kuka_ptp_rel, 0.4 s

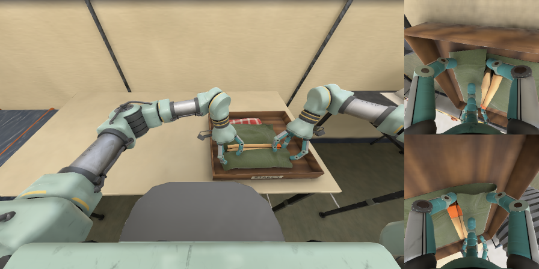R joints 89 62 -100 93 -103 106 27, 420 -353 42, -31 26 -92, -78 48 40, 64, tips 0 -40 147, 34 20 147, -35 20 146. L joints 76 5 -83 87 -115 99 82, 404 -113 37, -30 -26 -92, 78 48 -39, 63, tips 0 40 147, 34 -20 146, -34 -20 147. Torso joints 281. Base. Head 0 50. Camera 103 -3 532, 64 0 -77, 0 -100 0

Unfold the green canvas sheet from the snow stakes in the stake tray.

R: PTP_REL {A1 -0.17, A2 1.04, A3 0.25, A4 2.02, A5 -0.13, A6 -0.32, A7 1.15}
R: GRIP(64.2)
L: PTP_REL {A1 -0.31, A2 0.12, A3 0.02, A4 1.60, A5 -0.39, A6 -0.16, A7 1.53}
L: GRIP(63.6)
